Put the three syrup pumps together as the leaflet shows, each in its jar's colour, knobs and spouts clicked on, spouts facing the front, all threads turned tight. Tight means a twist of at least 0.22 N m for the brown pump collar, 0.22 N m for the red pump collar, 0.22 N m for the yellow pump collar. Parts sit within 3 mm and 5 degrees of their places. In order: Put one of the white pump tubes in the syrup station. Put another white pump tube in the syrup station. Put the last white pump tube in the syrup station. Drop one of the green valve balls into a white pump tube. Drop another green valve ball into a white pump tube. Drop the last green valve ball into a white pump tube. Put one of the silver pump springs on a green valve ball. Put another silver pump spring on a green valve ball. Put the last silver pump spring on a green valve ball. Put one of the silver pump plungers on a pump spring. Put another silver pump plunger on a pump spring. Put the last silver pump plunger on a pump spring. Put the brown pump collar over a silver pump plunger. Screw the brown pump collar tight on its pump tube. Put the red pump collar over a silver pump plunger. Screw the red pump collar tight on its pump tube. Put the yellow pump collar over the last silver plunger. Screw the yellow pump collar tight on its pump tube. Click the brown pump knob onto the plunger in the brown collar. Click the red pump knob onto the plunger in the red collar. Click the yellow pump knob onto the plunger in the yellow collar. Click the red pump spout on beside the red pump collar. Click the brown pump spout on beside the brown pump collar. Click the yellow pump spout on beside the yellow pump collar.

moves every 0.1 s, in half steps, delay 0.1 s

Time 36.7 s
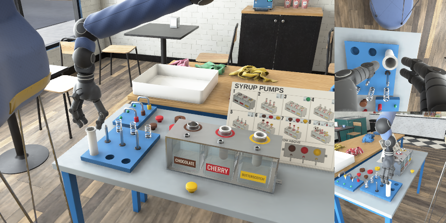C526 R425644516496600501408496538050t500463676i515535678m485535678e529519511

R498530498
R496520498e500510496
R496508498
hold
R498498498
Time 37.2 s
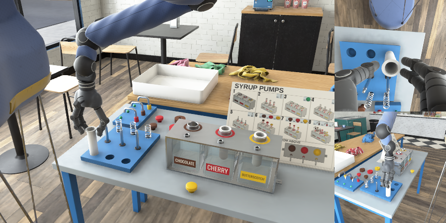C526 R425649516496600501408496538050t500463676i515535678m485535678e528522511

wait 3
R498498498
hold
hold
R498500498t500504500i500496500m500495500
R498502498
Rt500504500i500496500
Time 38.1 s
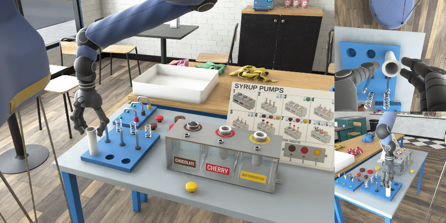C526 R425650516496600501408496538046t500465676i515534678m485533678e528523510

Rt500504500i500496500m500496500
Rt500504500i500496500m500496500
Rt500504500i500496500m500496500
Rt500504500i500496500m500496500
Rt500504500i500496500m500496500
